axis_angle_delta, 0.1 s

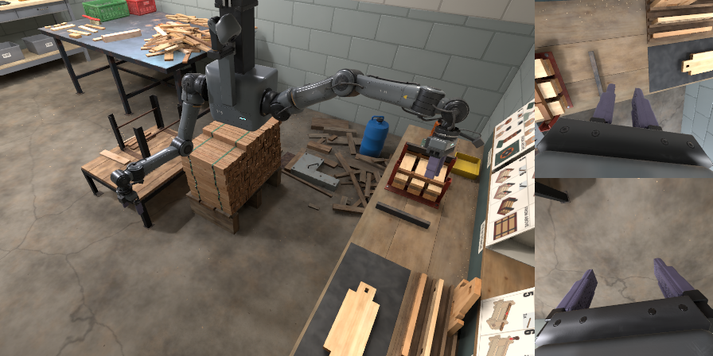R 537 -357 603, 0 0 -100, 0 100 0, 94. L 248 883 1130, 27 7 -96, 89 -40 22, 30. Base. Camera 1152 719 1746, -67 -33 -66, -45 89 2

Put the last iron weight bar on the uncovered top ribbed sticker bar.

right position: 0.0 0.0 0.0
left position: -1.4 -0.3 -0.6; rotation: -0.35 0.59 0.73 7.9
base: 0.0 0.0 0.0
